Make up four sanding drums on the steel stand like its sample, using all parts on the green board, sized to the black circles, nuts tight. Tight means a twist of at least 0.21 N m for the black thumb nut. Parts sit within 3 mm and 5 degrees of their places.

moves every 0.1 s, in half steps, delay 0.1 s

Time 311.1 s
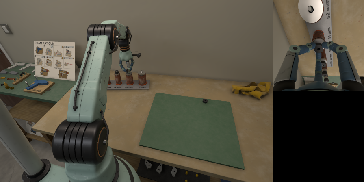C537 R473633483500600500420500439021t500482646i517509646m484510646e464546400

R502502501500606500500
R500502500500608500500
R500502500502608501500i480490488m517489490
R500502500502608501500
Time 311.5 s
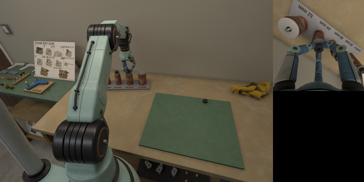C537 R473633484500600500401500517021t500482646i517508646m484509646e464546400

R500502500500606500500
R500502500500606500500
R499502502502606501500
R499502502502606501500
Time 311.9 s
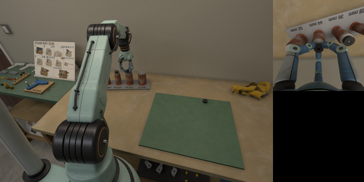C537 R473633483500600500444500583021t500482646i517509646m484509646e464546400

R499502502502608501500
R499502502502608501500
R499502502502606501500
R501502503500608500500
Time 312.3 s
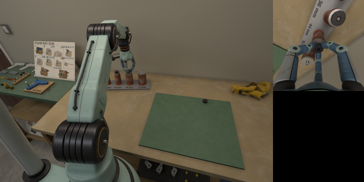C537 R473633483500600500523500597021t500482646i516509646m484509646e464545400

R501502503500606500500
R501502503502608501500
R501502503502608501500
R501502503502608501500
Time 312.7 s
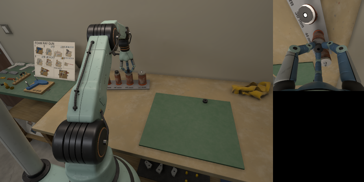C537 R473633483500600500586500551021t500482646i516509646m484509646e464546400

R501502503502608501500
R501502503502608501500
R501502503500608500500
R501500503500608500500
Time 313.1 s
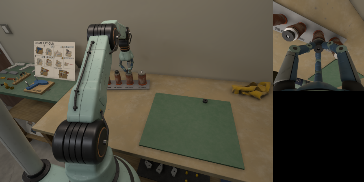C537 R473633483500600500596500471021t500482646i516509646m483509646e464546400

R501500503501606498500
R502502501501606498500
R502500501502606501500
R502500501502600501500
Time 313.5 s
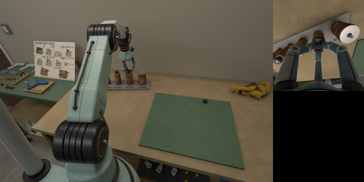C537 R473633483500600500545500411021t500482646i516509646m483509646e464546401

R502500501500562500500
hold
hold
hold
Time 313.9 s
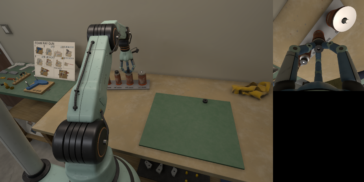C537 R473633483500600500508500400021t500482646i516509646m483509646e464546400

R502498501t500508497i490494496m510495496
R502494501501494498500t500501500i499500500m501500500
R502494501501488498500t500498500i502501500m498501500
R500496500500478500500t500496499i503502499m497501499
R500498500500444500500t500493499i506503499m495503499
